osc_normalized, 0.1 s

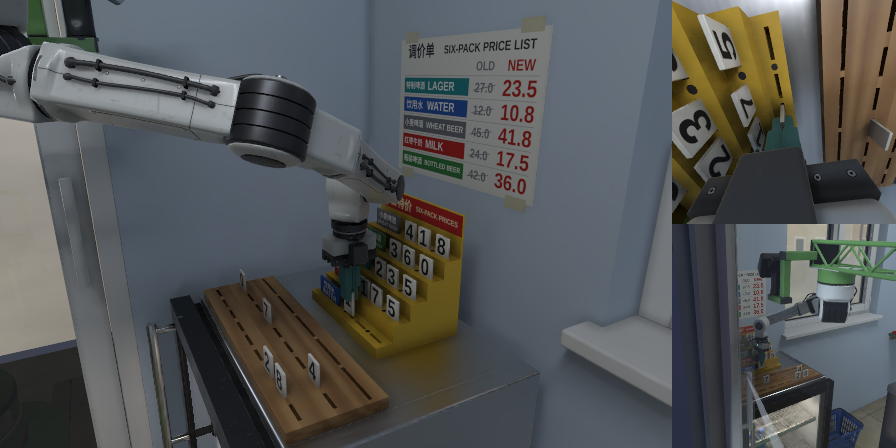R 856 42 71, 0 0 -100, -100 -6 0, 4. Base. Camera 490 -752 492, 37 88 -30, 92 -40 -1

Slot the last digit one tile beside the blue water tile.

[0.000, -0.001, -0.012, 0.014, -0.006, 0.014, 1.00, 0.000, 0.000, 0.000]
